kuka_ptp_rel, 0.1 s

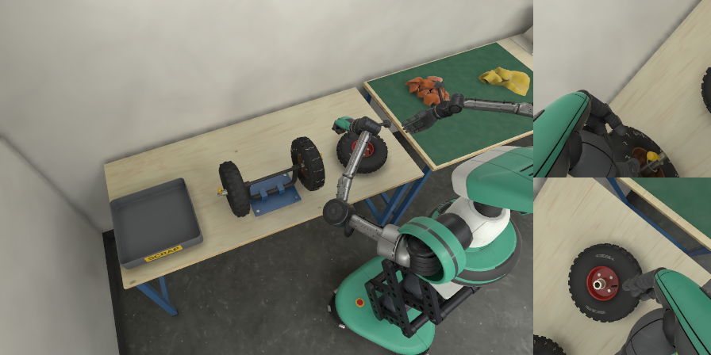R joints -26 106 21 116 99 -44 129, 488 -267 316, 38 79 -48, 24 -59 -77, 96, tips 15 -12 123, 21 106 124, 4 106 125, -13 107 122, -28 104 102. L joints 68 18 -53 93 31 -91 32, 574 29 352, 13 16 -98, -95 29 -8, 19, tips 15 -23 124, 15 -71 126, 6 -43 75, -10 -40 66, -22 -39 60. Torso joints 349. Base. Camera -35 782 1462, 47 -29 -84, -55 -83 -2

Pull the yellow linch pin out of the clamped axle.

R: PTP_REL {A1 -1.27, A2 0.32, A3 0.45, A4 -0.67, A5 1.64, A6 0.68, A7 -1.02}
L: PTP_REL {A1 0.11, A2 -0.81, A3 -2.83, A4 -1.68, A5 -2.63, A6 0.58, A7 -1.04}
